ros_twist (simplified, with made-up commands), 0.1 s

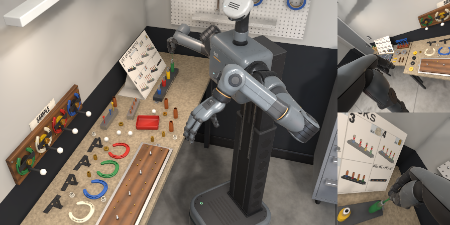R 18 -749 1044, 0 -2 -100, 9 -100 2, 0, tips 17 49 121, 24 56 125, 6 45 121, -14 42 56. L 472 388 1429, 0 -1 -100, -100 0 0, 96, tips 17 13 122, 29 -106 123, 6 -107 125, -18 -107 121. Base. Camera 1004 1250 2318, -33 -71 -63, -89 45 -3

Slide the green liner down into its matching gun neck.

right_twist: {linear: {x: -0.002, y: 0.002, z: -0.073}, angular: {x: 0.00, y: 0.00, z: 0.00}}
right_gripper: {position: 0.000}
right_thumb: {thumb_x: 0.000, thumb_y: 0.000, thumb_z: 0.000}
right_index: {index_x: 0.000, index_y: 0.000, index_z: 0.000}
right_middle: {middle_x: 0.000, middle_y: 0.000, middle_z: 0.000}
right_ring: {ring_x: 0.000, ring_y: 0.000, ring_z: 0.000}
left_twist: {linear: {x: 0.000, y: 0.008, z: -0.003}, angular: {x: 0.00, y: 0.00, z: 0.00}}
left_gripper: {position: 0.096}
left_thumb: {thumb_x: 0.000, thumb_y: 0.000, thumb_z: 0.000}
left_index: {index_x: 0.000, index_y: 0.000, index_z: 0.000}
left_middle: {middle_x: 0.000, middle_y: 0.000, middle_z: 0.000}
left_ring: {ring_x: 0.000, ring_y: 0.000, ring_z: 0.000}
cmd_vel: {linear: {x: 0.000, y: 0.000}, angular: {z: 0.00}}
